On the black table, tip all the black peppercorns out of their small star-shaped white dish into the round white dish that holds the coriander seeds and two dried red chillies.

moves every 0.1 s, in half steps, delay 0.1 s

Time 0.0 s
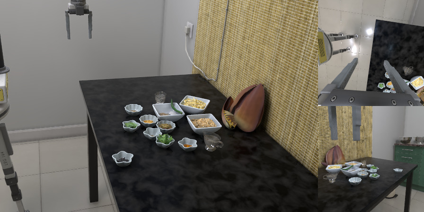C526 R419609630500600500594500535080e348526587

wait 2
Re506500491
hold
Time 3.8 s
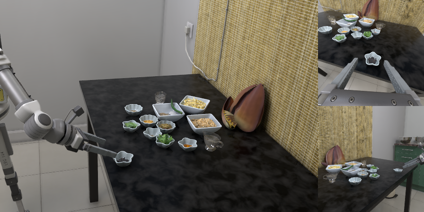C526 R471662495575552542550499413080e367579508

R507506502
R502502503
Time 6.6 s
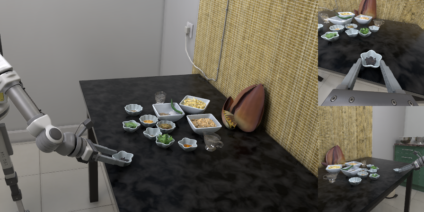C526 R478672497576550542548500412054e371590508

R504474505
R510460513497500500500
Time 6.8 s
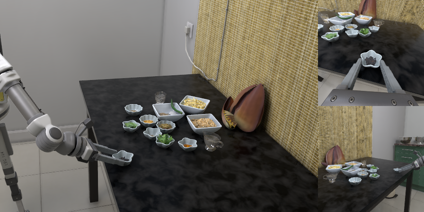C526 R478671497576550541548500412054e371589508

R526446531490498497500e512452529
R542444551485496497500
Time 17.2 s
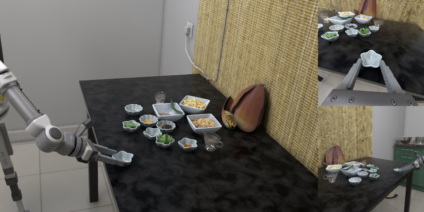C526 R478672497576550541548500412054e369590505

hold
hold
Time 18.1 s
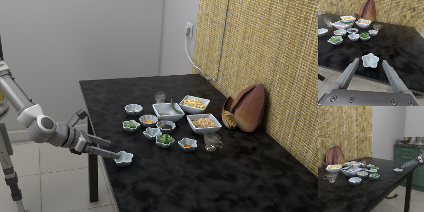C526 R473660494576550541547500412072e364580505

R483448491
R492476496
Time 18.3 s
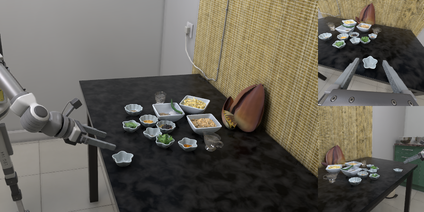C526 R470651493576550541547500412072e361573506

hold
hold
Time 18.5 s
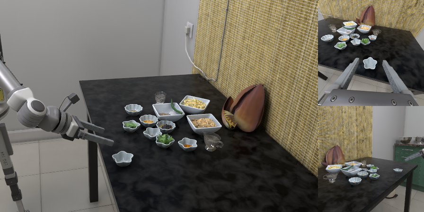C526 R469648492576550541548500412072e360571506

hold
hold
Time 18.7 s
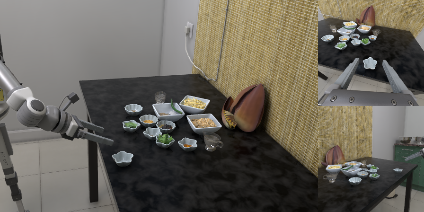C526 R469648492576550541548500412072e360571506

hold
hold
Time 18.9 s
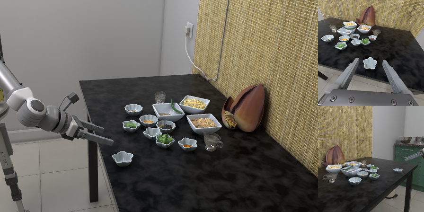C526 R469648492576550541548500412072e360571506

hold
hold
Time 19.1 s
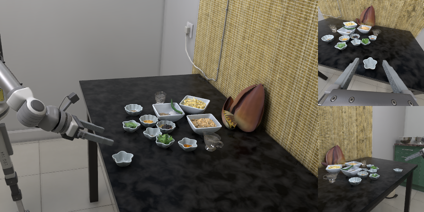C526 R469648492576550541548500412072e360571506

hold
hold
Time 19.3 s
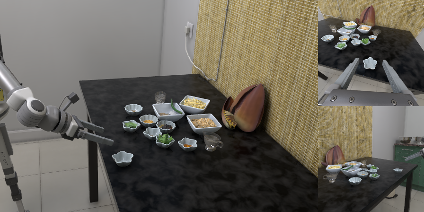C526 R469648492576550541548500412072e360571506

hold
hold
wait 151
done
